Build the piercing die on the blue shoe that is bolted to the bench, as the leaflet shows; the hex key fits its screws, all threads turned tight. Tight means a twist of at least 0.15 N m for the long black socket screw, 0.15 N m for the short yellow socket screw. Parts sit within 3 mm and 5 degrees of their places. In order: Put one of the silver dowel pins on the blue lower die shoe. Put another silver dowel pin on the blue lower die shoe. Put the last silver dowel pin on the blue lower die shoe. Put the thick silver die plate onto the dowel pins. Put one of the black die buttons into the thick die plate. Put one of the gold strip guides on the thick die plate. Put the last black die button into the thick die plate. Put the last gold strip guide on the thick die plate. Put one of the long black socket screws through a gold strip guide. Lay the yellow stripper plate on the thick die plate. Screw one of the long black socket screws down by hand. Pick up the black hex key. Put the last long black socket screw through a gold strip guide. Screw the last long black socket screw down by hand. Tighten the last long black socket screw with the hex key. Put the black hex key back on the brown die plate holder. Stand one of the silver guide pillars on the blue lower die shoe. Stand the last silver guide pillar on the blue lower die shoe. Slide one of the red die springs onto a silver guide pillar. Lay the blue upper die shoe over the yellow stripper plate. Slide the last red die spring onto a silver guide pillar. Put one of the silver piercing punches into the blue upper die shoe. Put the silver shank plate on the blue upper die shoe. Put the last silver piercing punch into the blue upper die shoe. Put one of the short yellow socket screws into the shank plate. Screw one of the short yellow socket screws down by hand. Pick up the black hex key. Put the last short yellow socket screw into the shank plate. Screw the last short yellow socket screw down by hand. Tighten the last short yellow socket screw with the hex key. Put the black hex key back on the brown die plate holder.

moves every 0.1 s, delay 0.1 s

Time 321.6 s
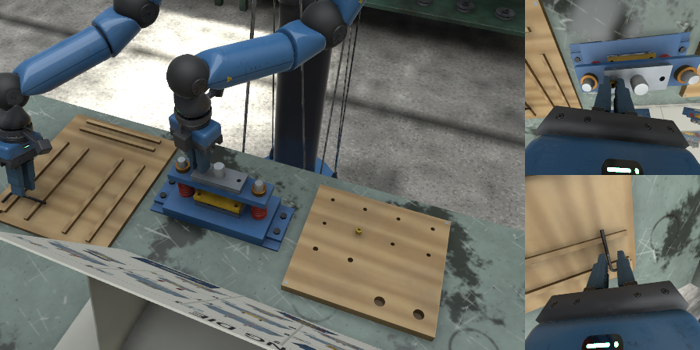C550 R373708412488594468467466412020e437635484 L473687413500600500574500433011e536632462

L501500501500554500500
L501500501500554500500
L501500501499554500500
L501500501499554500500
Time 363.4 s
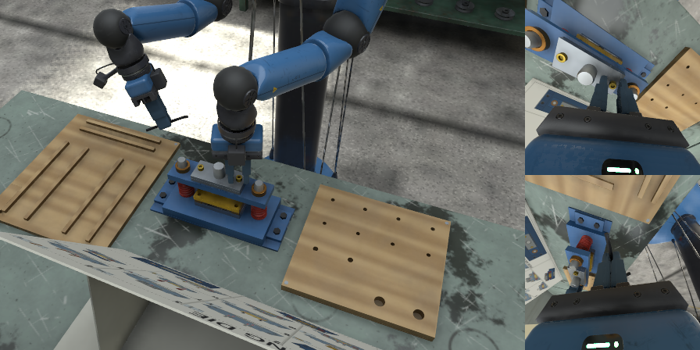C550 R451685442534592481493523597005e474651518 L494687405500600500599500510020e549639463

L500500500500446500500
L500500500501446500500
L500499500501446500500
L500499500500446500500
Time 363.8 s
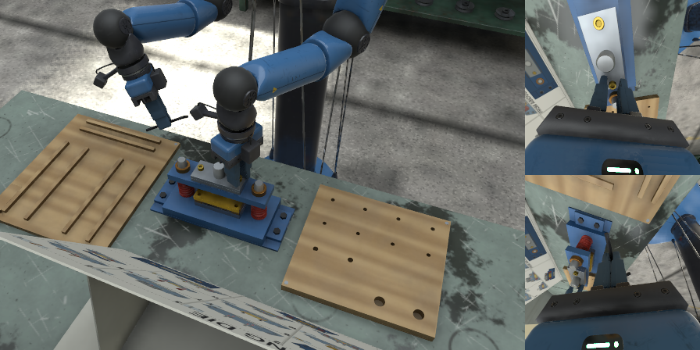C550 R451685442534592481493523597005e474651518 L494688405500600501559500581020e548639462

L500500500500446500500
L500500501500446500500
L501500500500446500500
L501500500500450500500
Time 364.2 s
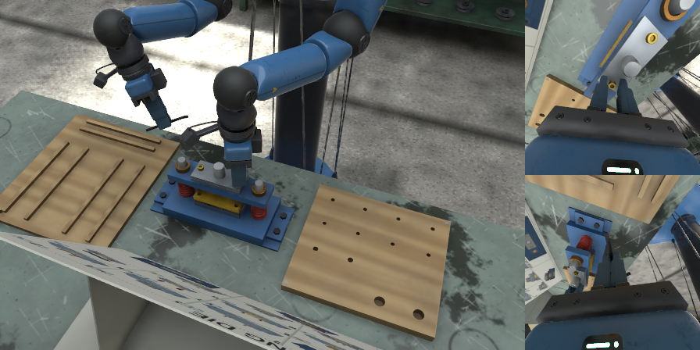C550 R451685442534592481493523597005e474651518 L494687405500600500480500598020e548639463

L500499500500470500500
L500499501500490500500
hold
L500500500500500500479
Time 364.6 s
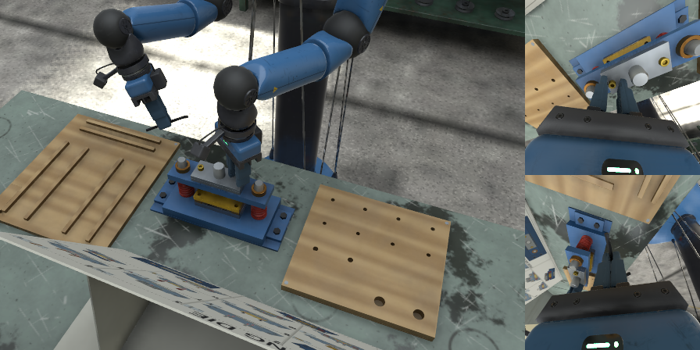C550 R451685442534592481493523597005e474651518 L494687405500600500446500584020e549639463

hold
L500500500
hold
hold
hold
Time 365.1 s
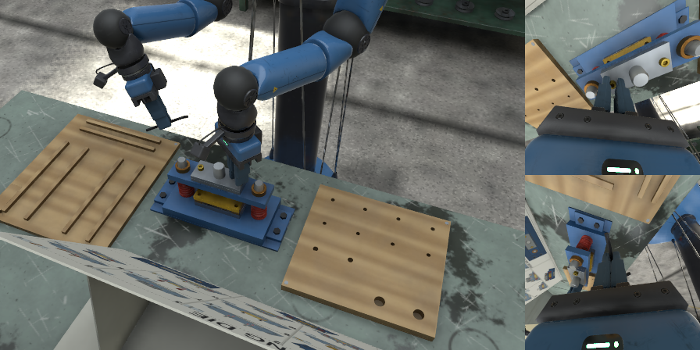C550 R451685442534592481493523597005e474651518 L494687405500600500446500584012e549639463

L500500501500504500500
L500500501500523500500
L500500501500543500500
L500500501500552500500
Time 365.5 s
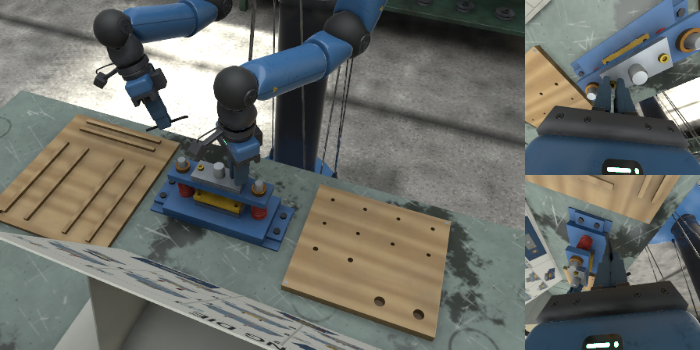C550 R451685442534592481493523597005e474651518 L494687405500600500459500591011e549639463

L500500501500554500500
L500500500500554500500
L500500500500554500500
L500500500500554500500
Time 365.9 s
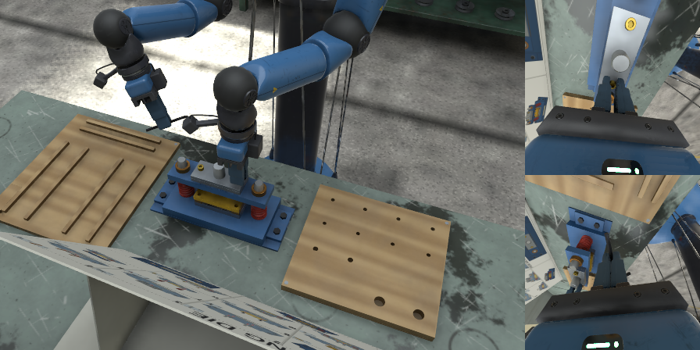C550 R451685442534592481493523597005e474651518 L494687405500600500539500592011e548639462

L500500500500554500500
L500500500499554500500
L500500500499553500500
L500500500500553500500
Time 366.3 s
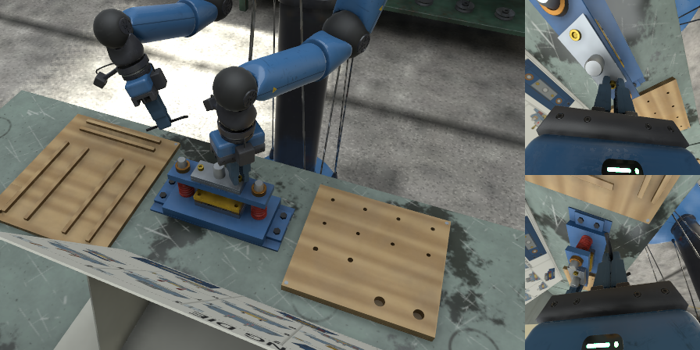C550 R451685442534592481493523597005e474651518 L494687405500600500594500534011e548639463

L500500500500554500500
L500500500500554500500
L500500500500554500500
L500500500500554500500
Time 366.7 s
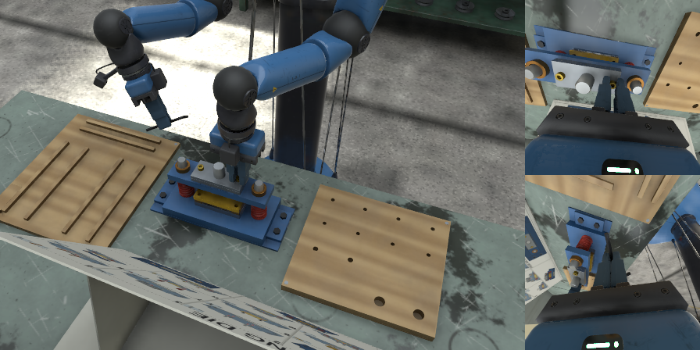C550 R451685442534592481493523597005e474651518 L494688405500600500589500454011e548639463

L500500500500554500500
L499500500500554500500
L499500500500554500500
L499500501500554500500
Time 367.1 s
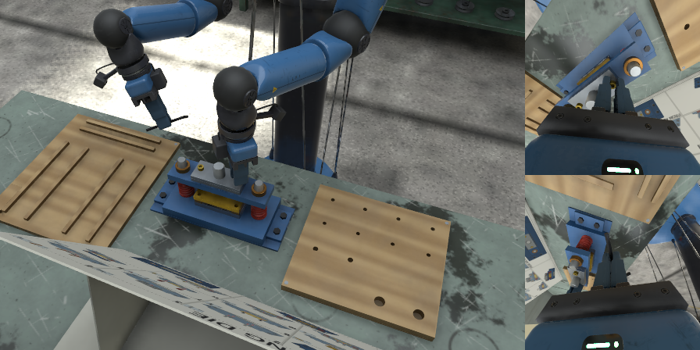C550 R451685442534592481493523597005e474651518 L494688405500600500526500403011e548639463

L500500501500553500500
L500500501500553500500
L500500501500554500500
L500500501500554500500
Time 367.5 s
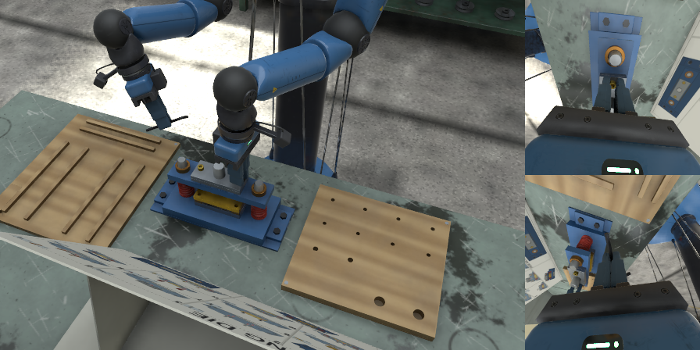C550 R451685442534592481493523597005e474651518 L494688405500600500446500416011e548639463

L500500501500554500500
L500500501500554500500
L500500501500554500500
L500500501500554500500
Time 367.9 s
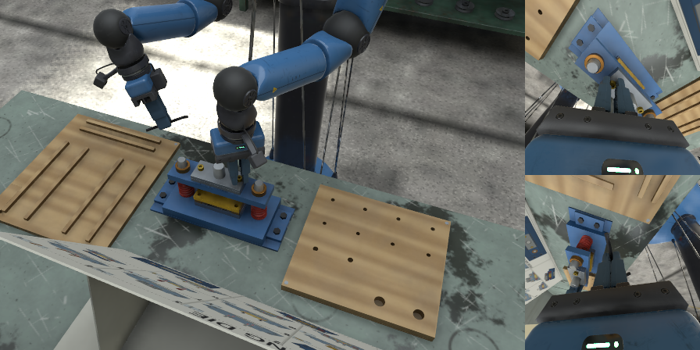C550 R451685442534592481493523597005e474651518 L494688405500600500402500483011e548639463

L500500501500550500500
L500500501500530500500
L500500501500510500500
hold
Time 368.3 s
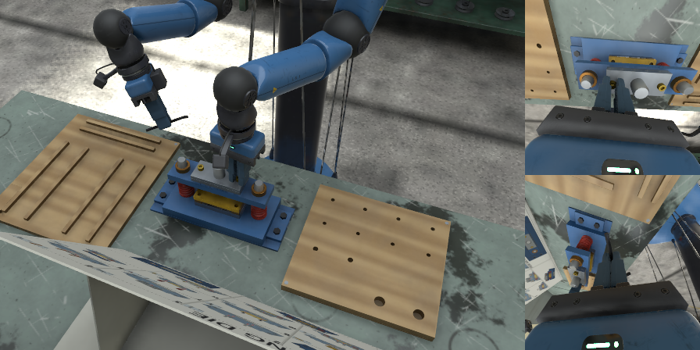C550 R451685442534592481493523597005e474651518 L494688405500600500413500549011e549639463

hold
L500500501500500500510
L500500501500500500508
hold
hold
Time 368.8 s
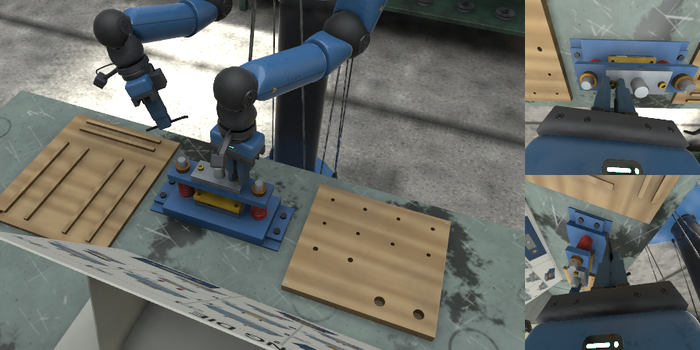C550 R451685442534592481493523597005e474651518 L494688405500600500413500550020e549639463

L500499500500496500500
L500499499500477500500
L500500499500457500500
L500500500500448500500
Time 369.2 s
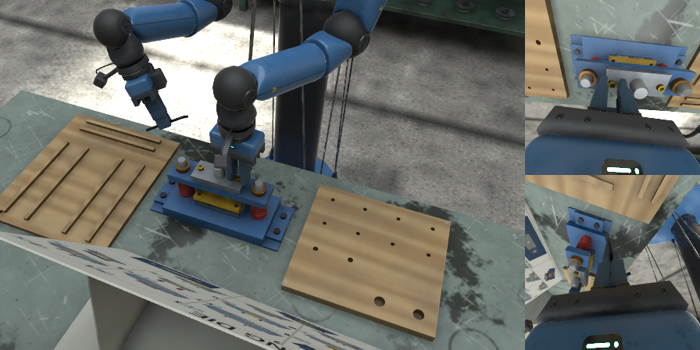C550 R451685442534592481493523597005e474651518 L494688405500600500407500536019e548639463

L500500500500446500500
L500500501500446500500
L500499500500446500500
L500499500500446500500
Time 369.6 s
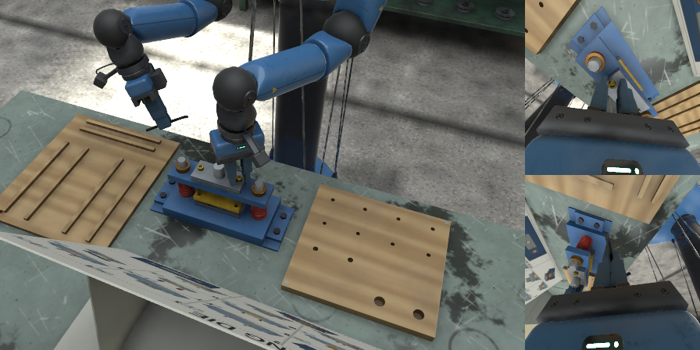C550 R451685442534592481493523597005e474651518 L494688405500600500410500456019e548639463

L500500500501446500500
L500500500501447500500
L500499500500446500500
L501500500500446500500
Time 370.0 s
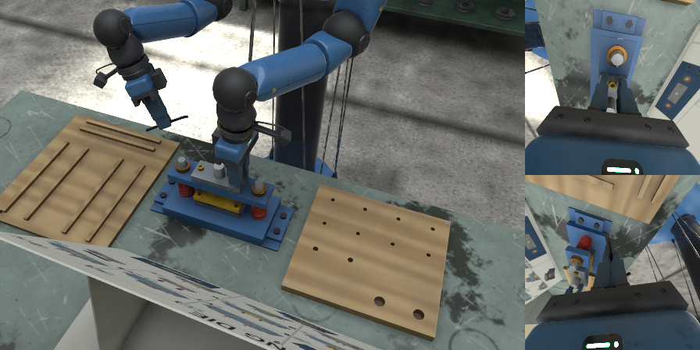C550 R451685442534592481493523597005e474651518 L494688405500600501471501404019e548638462

L501500501500446500500
L500500501500446500500
L500500500500446500500
L500500500500446500500
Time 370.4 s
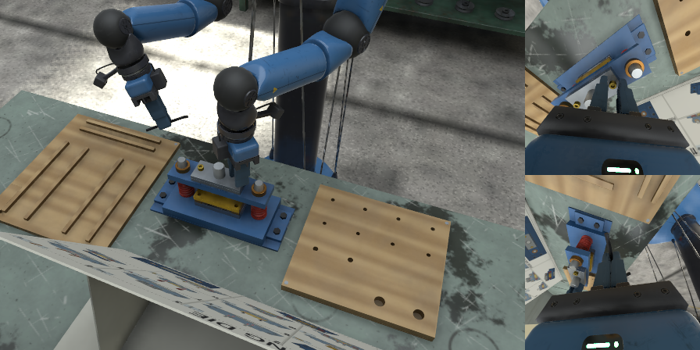C550 R451685442534592481493523597005e474651518 L494688405500600500551500414019e549639463

L500499500500446500500
L500499500501447500500
L500500500501447500500
L500500500500446500500
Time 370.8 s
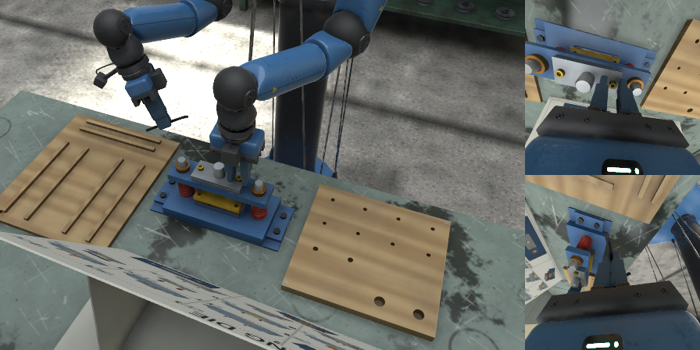C550 R451685442534592481493523597005e474651518 L494688405500600500598500480019e548639463

L500499500500446500500
L500499501500446500500
L500500500500446500500
L500500500500447500500
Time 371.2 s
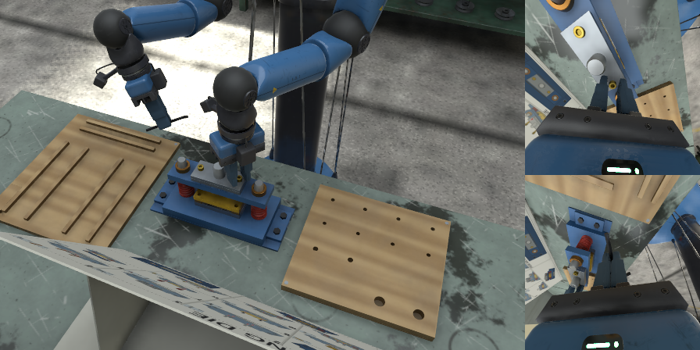C550 R451685442534592481493523597005e474651518 L494688405500600500581500559019e548639463

L500500500500446500500
L500500500500446500500
L500500500500446500500
L500499500500446500500
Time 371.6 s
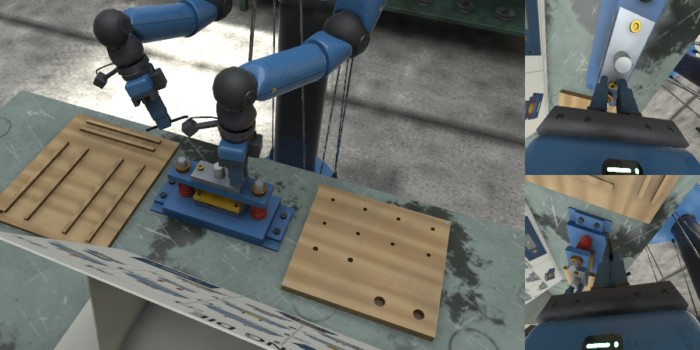C550 R451685442534592481493523597005e474651518 L494688405500600500512500599019e548639463

L500499501500450500500
L500500501500469500500
L501500500
hold
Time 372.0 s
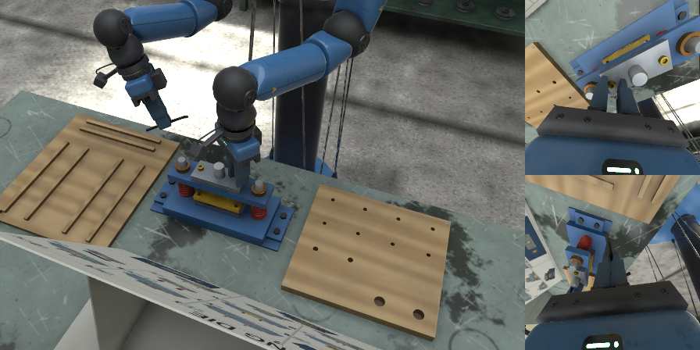C550 R451685442534592481493523597005e474651518 L494688405500600500447500585019e548639463

L500500500500500500480
hold
hold
hold
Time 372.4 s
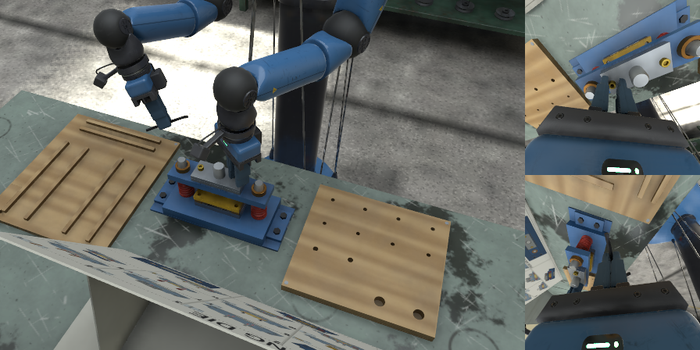C550 R451685442534592481493523597005e474651518 L494688405500600500445500584012e548639463

L500499501500504500500
L500499501500523500500
L500499501500544500500
L500499501500552500500
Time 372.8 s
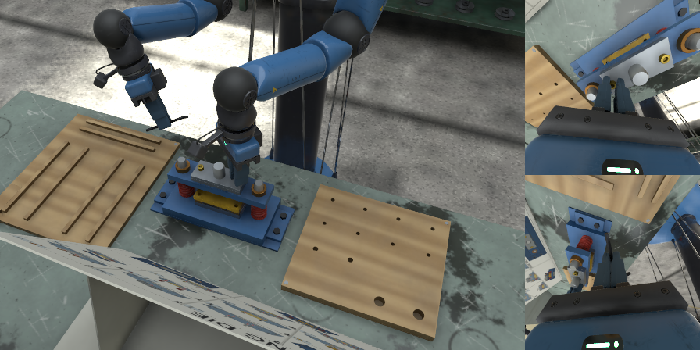C550 R451685442534592481493523597005e474651518 L494688405500600500459500591011e549639463

L500499500500553500500
L500499500500554500500
L500499500500554500500
L500499500500554500500
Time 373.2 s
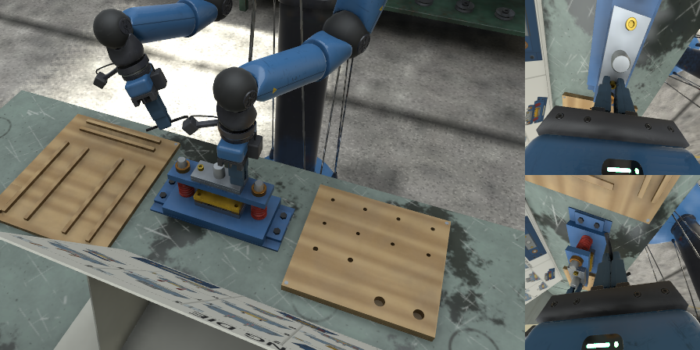C550 R451685442534592481493523597005e474651518 L494688405500600500538500592011e548639463

L500499500500554500500
L500499500500554500500
L500499500500554500500
L500499500500553500500
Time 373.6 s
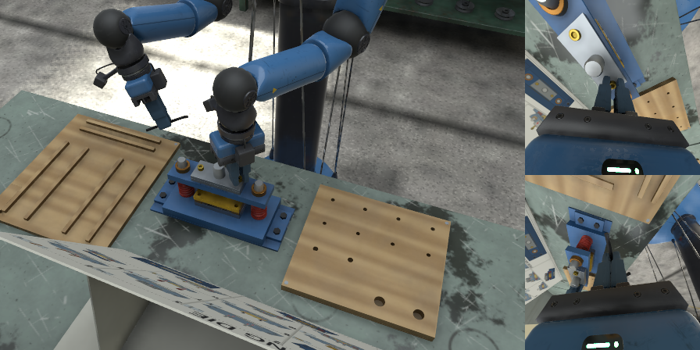C550 R451685442534592481493523597005e474651518 L494688405500600500594500534011e548639463

L500499500500554501500
L500499500500554501500
L500499500500554500500
L500499500500554500500
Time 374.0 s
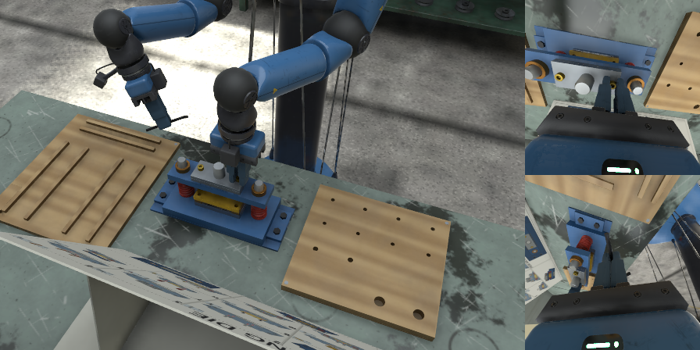C550 R451685442534592481493523597005e474651518 L494688405500600500589500454011e549639463

L500499500499554500500
L500499500499554500500
L499499500500554500500
L500499500500554500500
